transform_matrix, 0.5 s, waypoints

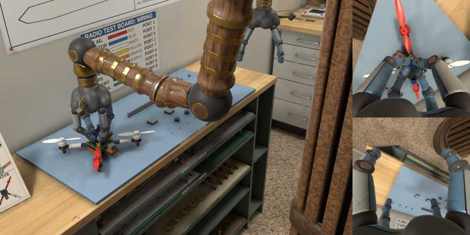R 602 -353 1061, 0 0 -100, 0 100 0, 195, tips 0 -110 179, 109 0 179, 0 109 179, -109 0 179. L 577 389 954, 0 -1 -100, -14 99 0, 15, tips 0 18 179, 17 0 179, 0 -17 178, -17 0 179. Base. Camera -449 736 1598, 73 -47 -49, -55 -83 -3
right matrix: -1.000 0.000 -0.002 0.602 0.000 1.000 0.001 -0.353 0.002 0.001 -1.000 1.061; gripper: 0.195; thumb: 0.000 -0.110 0.179; index: 0.109 0.000 0.179; middle: 0.000 0.109 0.179; ring: -0.109 0.000 0.179
left matrix: -0.990 -0.142 -0.004 0.577 -0.142 0.990 -0.006 0.389 0.005 -0.005 -1.000 0.954; gripper: 0.015; thumb: 0.000 0.018 0.179; index: 0.017 0.000 0.179; middle: 0.000 -0.017 0.178; ring: -0.017 0.000 0.179
base: 0.000 0.000 0.000

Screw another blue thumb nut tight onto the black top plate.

left matrix: -0.675 0.738 0.000 0.577 0.738 0.675 0.000 0.389 0.000 0.000 -1.000 0.954; gripper: 0.001; thumb: 0.000 0.011 0.175; index: 0.008 -0.001 0.174; middle: 0.000 -0.009 0.174; ring: -0.008 0.001 0.174
